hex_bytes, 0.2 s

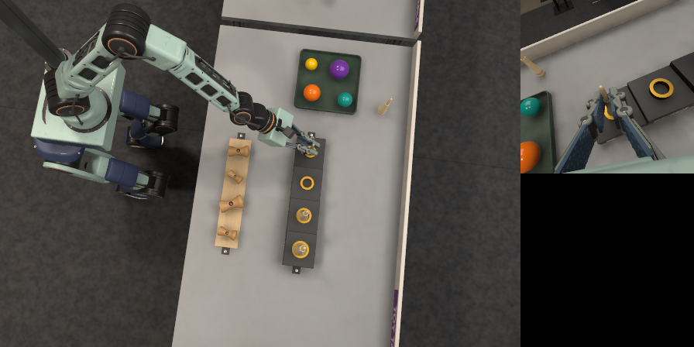R 148 1408 326, 72 66 -22, -29 0 -96, 11. Base. Camera 1499, 0 98 17, 100 0 0

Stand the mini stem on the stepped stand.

7D680482A800800800FF6800800800
